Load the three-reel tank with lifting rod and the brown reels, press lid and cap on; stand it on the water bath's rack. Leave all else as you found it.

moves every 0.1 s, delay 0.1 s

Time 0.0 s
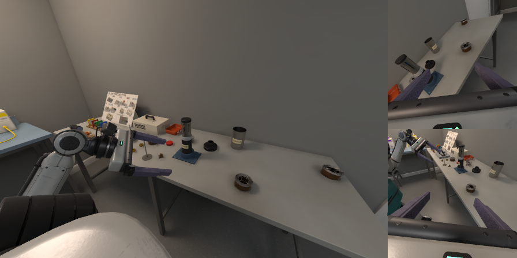C526 R578563275442548566579515559128e604577173 L474575346579548539527530408128e398596272 E548526

hold
R500497500 L500497500
R500491500e500491500 L500491500e500491500
R500483500e500482500 L500483500e500482500
R500477500e500478501 L500477500e499478501
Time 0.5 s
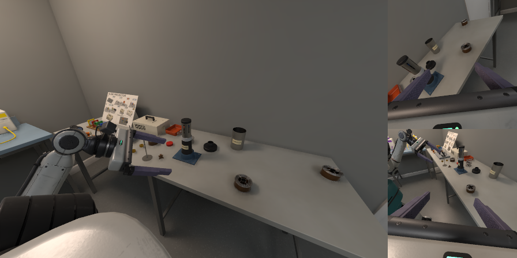C526 R578562275442548566579515559128e604576173 L474575346579548539527530408128e397596273 E548526

R500476500e501478501 L500476500e499478503
R500477500e501479501 L500478500e500479502
R500480500e500480500 L500480500e500480500
R500485500e499482498 L500484500e501482496
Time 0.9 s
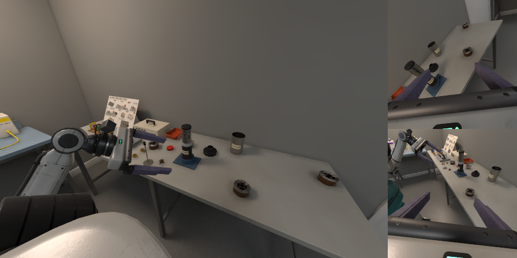C526 R578561275442548566579515559128e604576174 L474574346579548539527530408128e397595274 E548526

R500492500e498489497 L500492500e502488494
Le502496496
hold
hold
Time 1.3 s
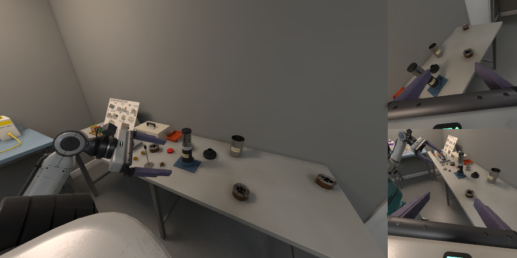C526 R578563275442548566579515559128e604577173 L474576346579548539527530408128e398596272 E548526

hold
hold
R500500500 B502500505
B505500514
B509500526
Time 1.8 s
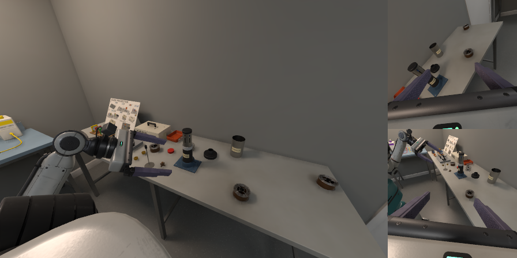C526 R578563275442548566579515559128e604577173 L474575346579548539527530409128e398596272 E548526

R500500501 B513500537
L499500500 B517501547
R500500501 B521501556
B524501564
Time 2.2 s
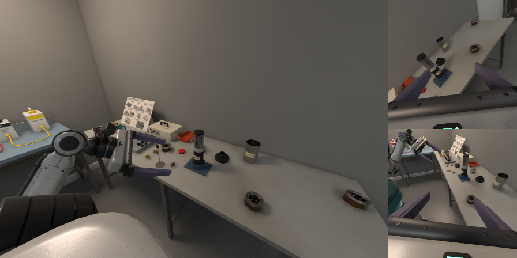C526 R578563275442548566579515559128e604577173 L473575346579548539527530409128e398596272 E548526

R500500501 B525502570
B526502574
R499500501 L499500501 B527502576
B528502576
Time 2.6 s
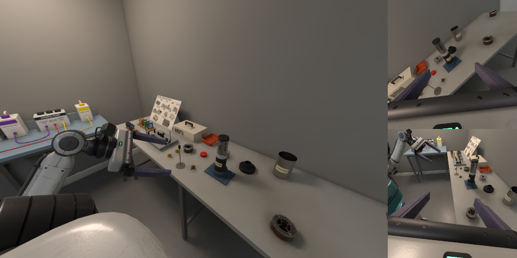C526 R578563275442548566579515559128e604577173 L473575346579548539527530409128e398596272 E548526

L500500500 B527502575
B526502572
B524502567
B522501561
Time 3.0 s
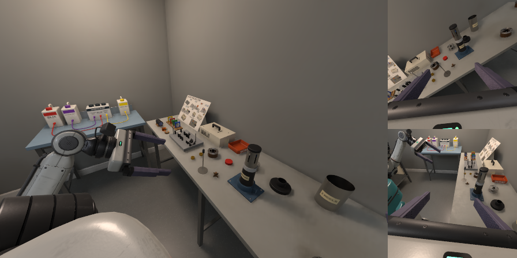C526 R578563275442548566579515559128e604577173 L473575346579548539527530408128e397596272 E548526

B519501553
B515501543
L501500500 B511500532
R500499498 B507500521
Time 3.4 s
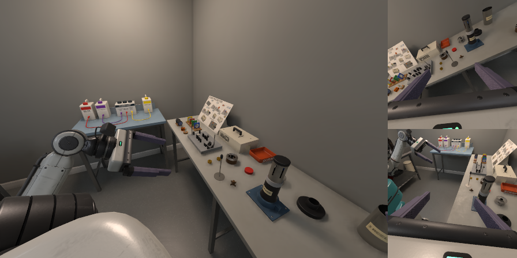C526 R578563275442548566579515559128e604577173 L473575346579548539527530408128e398596272 E548526

B504500509
L501500500 B507500495
B520499479
R502501500 B536499463
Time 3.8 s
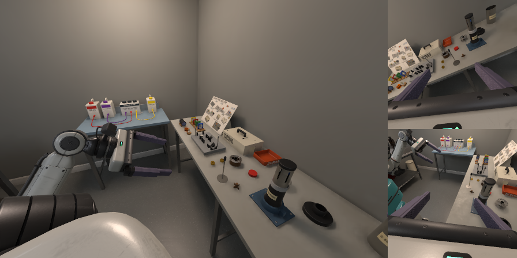C526 R578563275442548566579515559128e605577174 L474575347579547539527530409128e399596273 E548526

L504501502 B548498452
B553498447
B552498448
R500500499 B545498455
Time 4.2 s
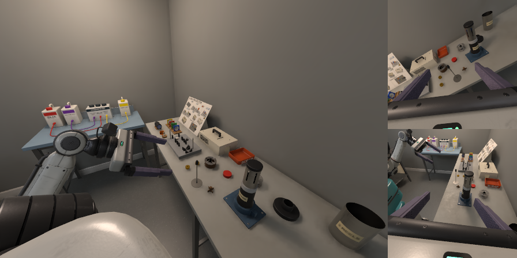C526 R578563275442548566579515559128e604577173 L474575346579548539527530408128e397596272 E548526

B533498467
B517499482
L497499498
R497498500 L496499498
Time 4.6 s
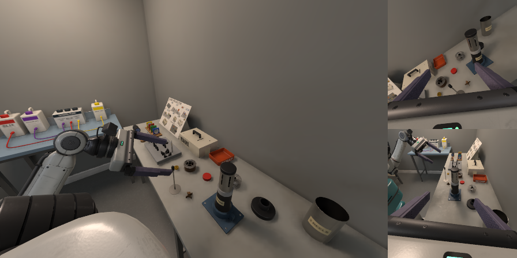C526 R578563275442548566579515559128e603577173 L474575346579548539527530408128e397596272 E548526

hold
R501501501
hold
hold
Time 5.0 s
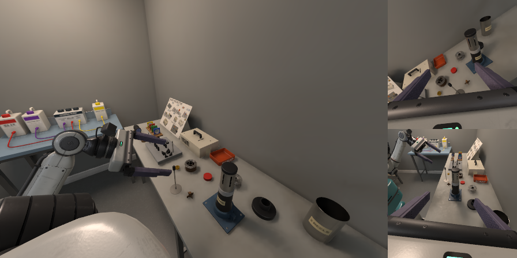C526 R578563275442548566579515559128e604577173 L474575346579548539527530408128e397596272 E548526

hold
E490504
E465513
E432525
E401535
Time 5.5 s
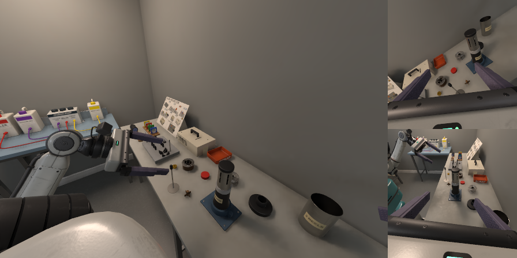C527 R574562282437548561574515565128e608576182 L464575344575548545535530411128e394595264 E543528

E384542
E384542
E403535
E437523
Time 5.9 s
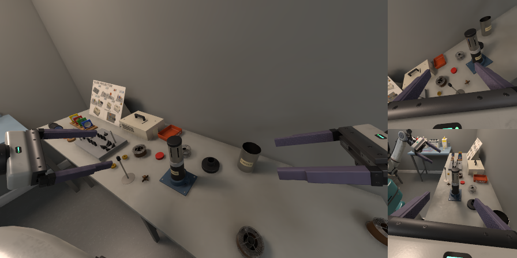C537 R540558312416548525536515592128e616572239 L414571317546548575572530437128e388591213 E516538

hold
hold
hold
hold
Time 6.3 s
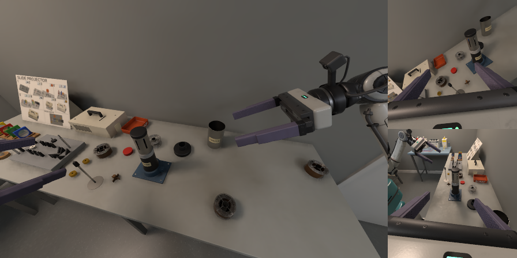C541 R526557318413548511520515597128e613571258 L401569303533548581581530449128e392590197 E507541

hold
hold
R500491511498501496500 L500500500508511519500
R501483522495502493500 L500500500515522538500
R507479533492504490500 L499501501517526544500
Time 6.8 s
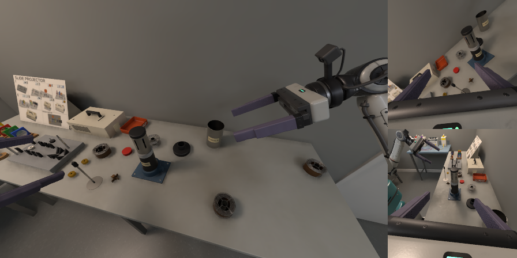C541 R526553323415553510522518596128e610566265 L400569303533548581560556443128e393591198 E507541

R516481540490507488500 L500501500518526544500
R526486540490510488500 L500500500518526544500
R533494537490512489500 L500499500518526544500
R538501534490514491500 L500500500518526545500
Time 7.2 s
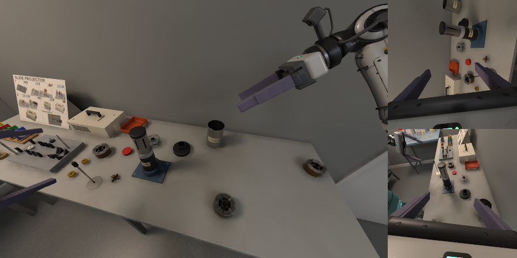C541 R536547340427568510538527588128e604548277 L400569303533548581487588454128e394594201 E507541

R541506531490515492500 L500500500518526545500
R543510528490515492500 L501500499517526545500
R545513525491516493500 L500500500517526544500
R546516523492517494500 L500500500518526544500
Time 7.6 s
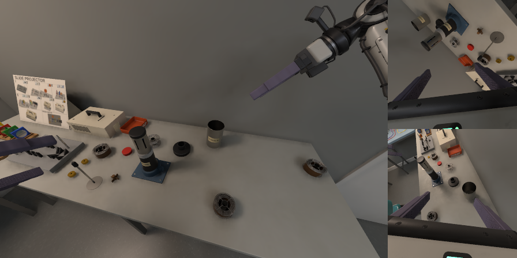C541 R555551352438577514560535572128e603539279 L400569303533548581422563495128e394595203 E507541

R547519521492517494494 L500500500518526544500
R547521518493517495500 L500500500518526545500
R547523515494517495489 L499500500518526545500
R548524513494518495500 L500500500518526545500
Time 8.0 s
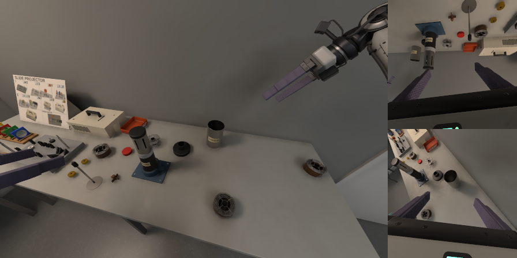C541 R576560360448583519578537550117e603535279 L400569302533548581408496540128e395597205 E507541

R547526511494518495495 L500500500518526544500
R546527509495518495500 L500500500517526544500
R546528507495518495495 L501500502516525542500
R545529503496518495500 L506501513510522527500
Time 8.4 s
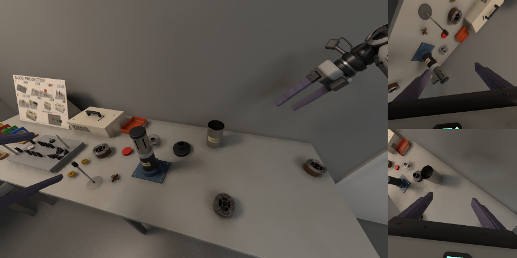C541 R596572364460588524591535524107e604535278 L400569303533548581453434559128e395598208 E507541

R543530501497518494500 L510503525502518511500
R542532499497519494500 L513504535497516505500
R541532496497518494500 L516504541496516504500
R540534492498518494500 L518504545497517505500
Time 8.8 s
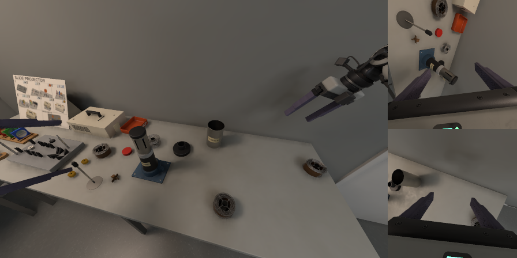C541 R615585363475592529596527496107e610540273 L406571317548554569479430569128e381589220 E507541

R537535488498518494497 L518505547498517506500
R535535484499518493500 L518505547498516507500
R532535480500517492500 L517506544499515509500
R528537475500516491500e520524465 L513507539501514511500
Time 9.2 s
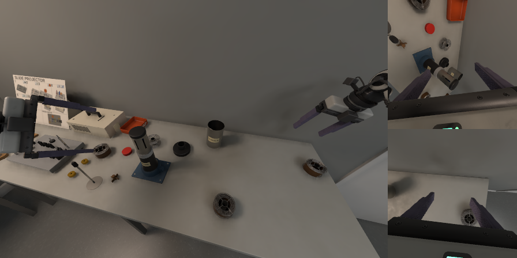C541 R630601356494595532594517469104e619549262 L414574337557563553506432573128e368571238 E507541

R524537471500516491500e519520463 L510507534503513512500e484448527
R517532470501514492500 L505507526504510511500e489453519
R511528469501512493500 L500507519504507510500e496470516
R507524471501510493500 L498508517503507510495e504497520
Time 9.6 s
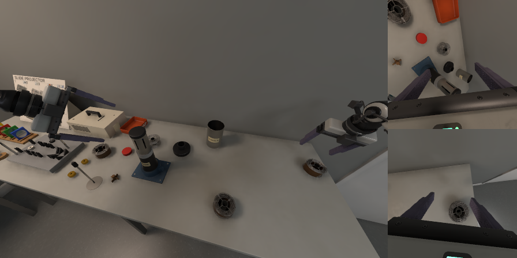C541 R638616343513594532586505450104e626555246 L416577349554571546530433568128e363552248 E507541

R503520475501507494500 L498510519502508512500e512515531
R501515480501505496500 L499512520500508513489
R501508488500503498500 L497514521498507515500
R500503496 L494516522496506516485
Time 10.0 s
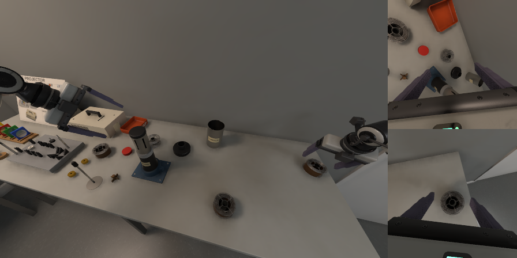C541 R639622334522592532582500443104e630555238 L415582357544580540551441563117e370558263 E507541

R499501500500500500500 L491518521495506517500
L488520519495506517495
L484521515495506517500
L480523512496506517497
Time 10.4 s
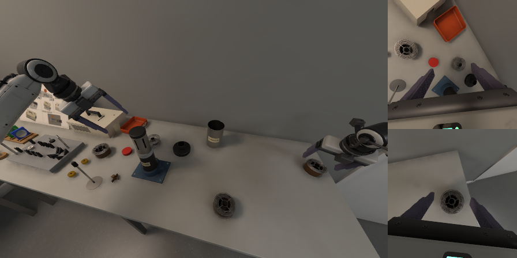C541 R639622334523592532582500443104e630555237 L410591365526592529570462561107e379558278 E507541

L476526508498507517500
L473528504499508517500
L471528500500509516500
L470529497501510515500
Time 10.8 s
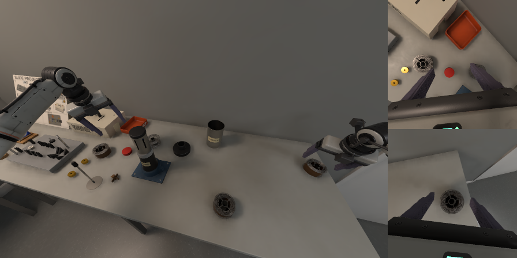C541 R639622334522592532582500443104e630555237 L399603367505597524584483552104e381558280 E507541

L469529493503512513500
L469528490504514511500
L471525488504515510500
L475523488505516508500
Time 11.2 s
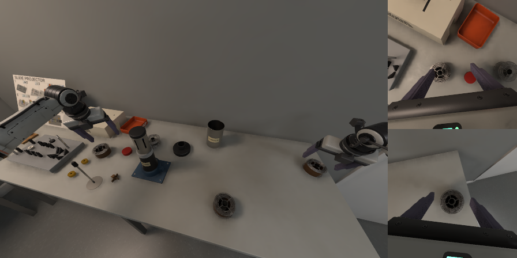C541 R639622334522592533582500443104e630555237 L385615363493595530594497533104e375560270 E507541

L479519489506516505500
L484514490506514502500
L492508494504508501500
hold
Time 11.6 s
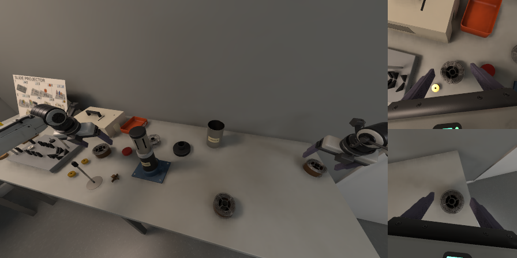C541 R639622334522592533582500443104e630555237 L378622359494592539599500514104e368557260 E507541

hold
hold
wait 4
L499500499
hold
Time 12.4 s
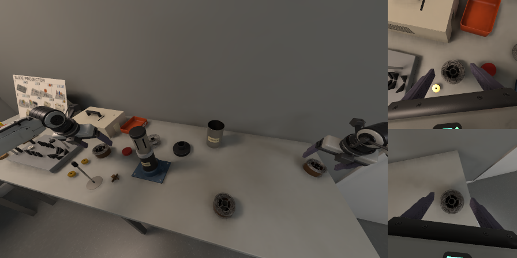C541 R639622334522592532582500443104e630555237 L378622359494592538599500514104e368557260 E507541

L500500500
hold
L500504500
L500511500
L500518500
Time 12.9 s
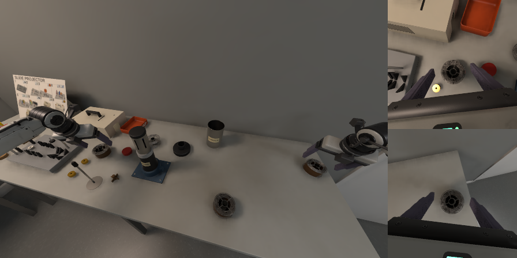C541 R639622334522592532582500443104e630555237 L378623359494592538599500514104e368557260 E507541

L501521501
L501521500500500499470
L500518500
L500512500
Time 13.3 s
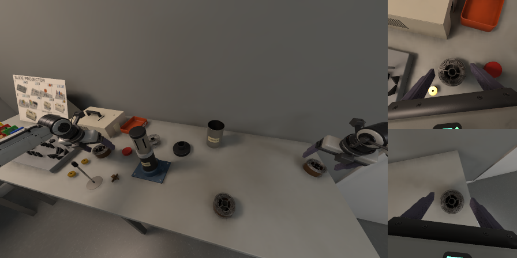C541 R639622334522592532582500443104e630555237 L378632359495592538599500514104e369561260 E507541

L500506500
hold
hold
L500501500500500500495
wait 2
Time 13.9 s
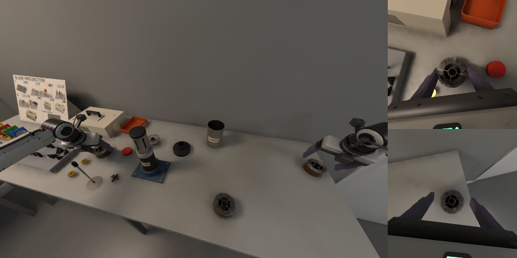C541 R639622334522592532582500443104e630555237 L378634359495592539599500514077e370561260 E507541

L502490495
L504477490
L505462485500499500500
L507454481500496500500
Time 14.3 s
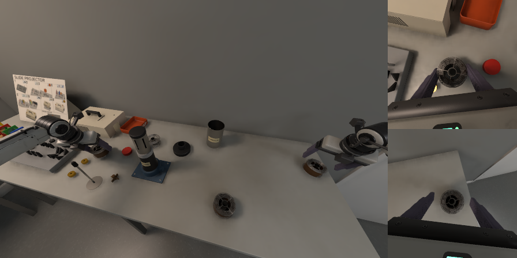C541 R639622334523592532582500443104e630555237 L380625355495592539599500514077e367555256 E507541

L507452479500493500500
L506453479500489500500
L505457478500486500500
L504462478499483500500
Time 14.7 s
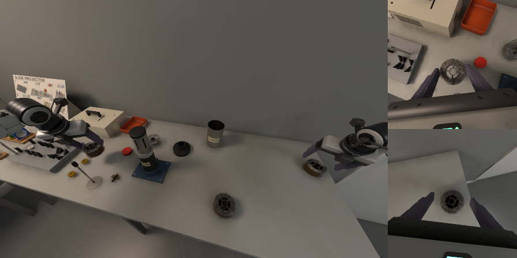C541 R639622334522592532582500443104e630555237 L382605346488592538596500529072e363545250 E507541

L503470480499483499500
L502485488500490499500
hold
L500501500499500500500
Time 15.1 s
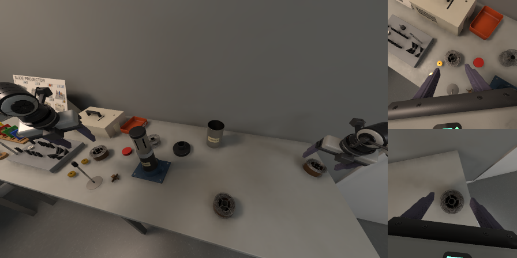C541 R639622334522592532582500443104e630555237 L383597340483592536590500544072e362542249 E507541

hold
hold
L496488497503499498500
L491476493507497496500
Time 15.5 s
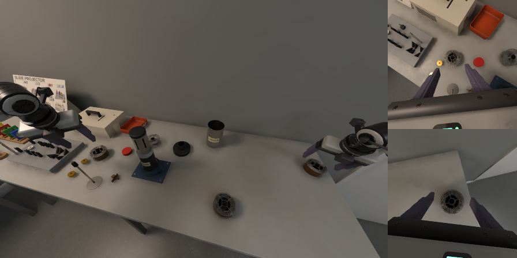C541 R639622334522592532582500443104e630555237 L383595340484592537590498545072e362540247 E507541

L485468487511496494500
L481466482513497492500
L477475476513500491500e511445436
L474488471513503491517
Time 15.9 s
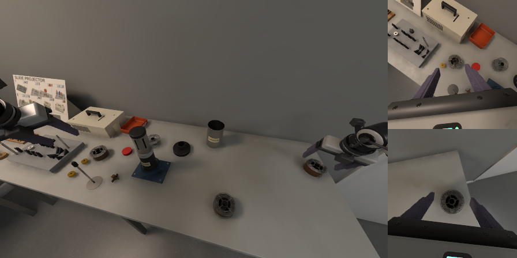C541 R639622334522592533582500443104e629555237 L375583332492585552587481546072e363516225 E507541

L476511473509507493500
L481531480504511497530
L490545494500514501500
L498549507496515504531
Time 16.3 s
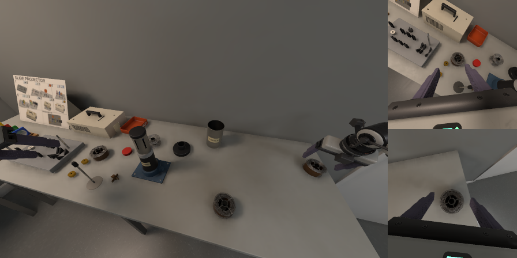C541 R639622334522592533582500443104e630555237 L367594324505580559591472530089e365515213 E507541

L505546518494515506500
L509542526493515508500
L511535534493513509500
L513530538493511510500
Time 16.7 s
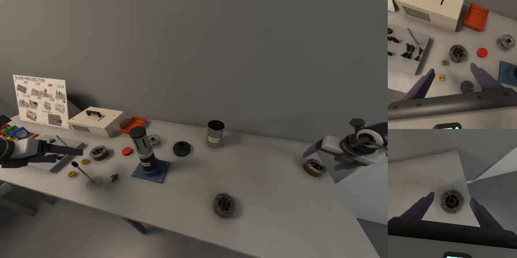C541 R639622334523592532582500443104e630555237 L370612335509586550598484511103e360527232 E507541

L514524540493510510500
L514519541494509509500
L512513535495507507500
L509508526497505506500
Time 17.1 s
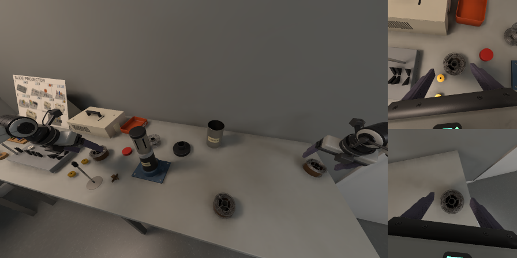C541 R639622334523592532582500443104e630555237 L376621352504592540600497498103e363544252 E507541

L504503514499503504500
L501501504
hold
hold
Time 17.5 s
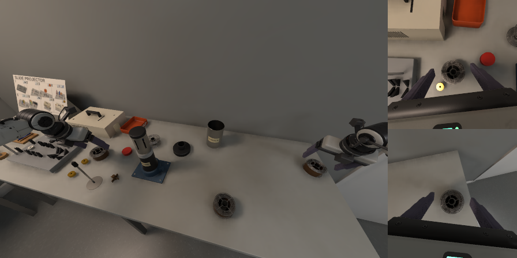C541 R639622334522592532582500443104e630555237 L377622356502592539600500495103e365547257 E507541

L500508500
L500516500
L500521500
L500522500500500500470
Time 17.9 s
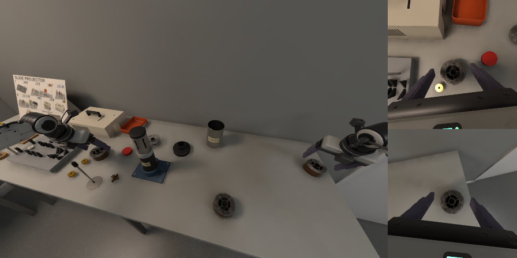C541 R639622334522592532582500443104e630555237 L377628356502592539600500495103e365549257 E507541

L500519500
L500515500
L500509500
hold
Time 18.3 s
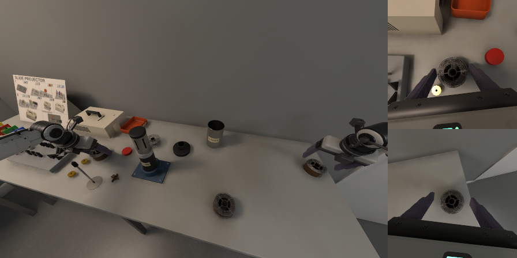C541 R639622334522592532582500443104e630555237 L377634356502592539600500495078e366551258 E507541

hold
hold
L500501500500500500494
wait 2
L503489495
L505475490
L506461486500498500500
